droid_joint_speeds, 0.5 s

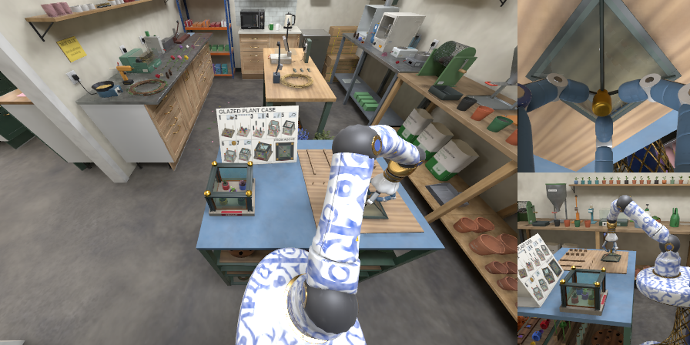R joints 8 48 -52 93 42 62 94, 428 -338 965, 0 1 -100, -98 -22 0, 32, tips 0 -24 133, 21 12 133, -21 12 132. Torso joints 581. Base. Head 0 49. Camera 18 151 1603, 66 0 -75, 0 -100 0

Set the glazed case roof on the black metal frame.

[0.00, 0.00, 0.00, 0.00, 0.00, 0.00, 0.00, 0.89, 0.000, 0.017, 0.001, -0.017, -0.009, 0.002, 0.014, -0.009, 0.000, 0.000, 0.000, 0.000, 0.000, 0.00, 0.00]
